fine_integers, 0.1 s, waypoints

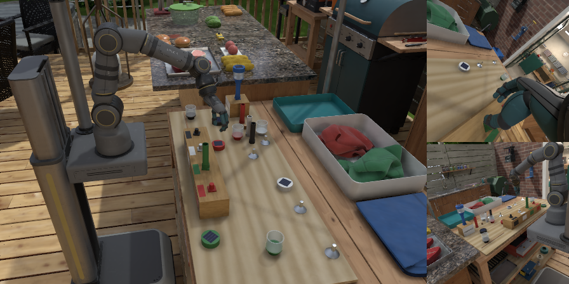R 448 -106 231, 1 -1 -100, 36 -93 2, 36, tips 12 15 104, 19 64 105, 5 64 105. Base. Camera 220 -1162 872, 16 82 -55, 98 -19 0
44766,-10613,23144,30752,5722,170,3605,1219,1495,10442,1939,6353,10546,509,6366,10476,0,0,0

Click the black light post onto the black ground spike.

50688,-4550,22916,30593,6576,181,3703,1238,1402,10443,2029,6330,10549,505,6401,10472,-15,3,-6
